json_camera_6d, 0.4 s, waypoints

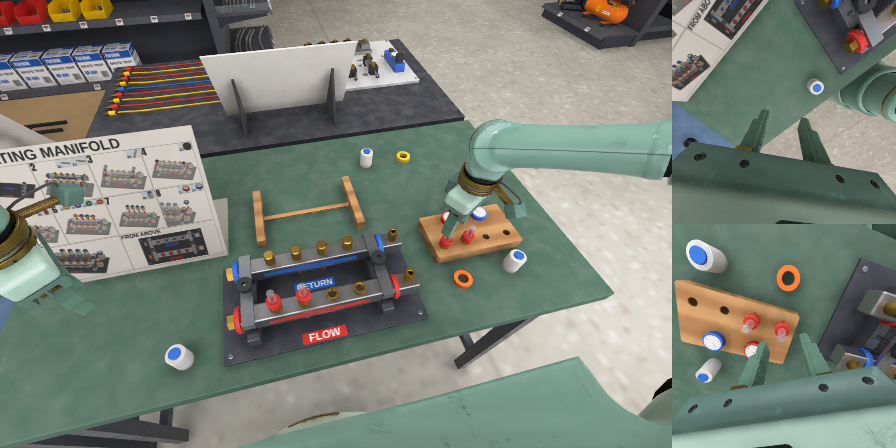R 255 1 652, -1 61 79, -74 53 -42, 43. L -374 102 439, 0 61 79, 75 53 -40, 41. Base. Camera 631, 0 -61 -79
{"right": {"position": [0.255, 0.001, 0.652], "rotation": [0.675, 0.589, -0.444, -0.738, 0.532, -0.415], "gripper": 0.043}, "left": {"position": [-0.374, 0.102, 0.439], "rotation": [0.663, -0.593, 0.457, 0.749, 0.526, -0.403], "gripper": 0.041}, "base": [0.000, 0.000, 0.000]}

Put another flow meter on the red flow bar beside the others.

{"right": {"position": [0.257, 0.035, 0.703], "rotation": [0.675, 0.589, -0.444, -0.738, 0.540, -0.405], "gripper": 0.043}, "left": {"position": [-0.374, 0.102, 0.439], "rotation": [0.662, -0.593, 0.458, 0.749, 0.525, -0.403], "gripper": 0.041}, "base": [0.000, 0.000, 0.000]}
